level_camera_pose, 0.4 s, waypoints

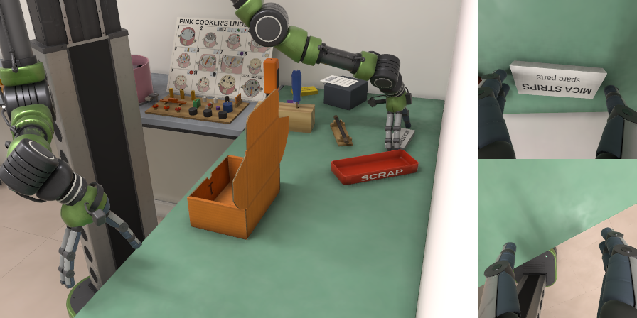R -297 613 738, 14 98 -15, -73 0 -68, 126, tips 0 -76 146, 12 74 147, -12 74 147. L 457 676 1335, 18 98 -10, 52 0 85, 126, tips 0 83 141, 12 -81 142, -12 -82 142. Base. Camera 696, -2 48 88, 100 5 0
R426653434514598485427500432126t500500500i500500500m500500500 L614669584518598490552500585126t500500500i500500500m500500500 B500500500

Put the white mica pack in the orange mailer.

L614669584517598489552501585112t500486505i500515505m500515505
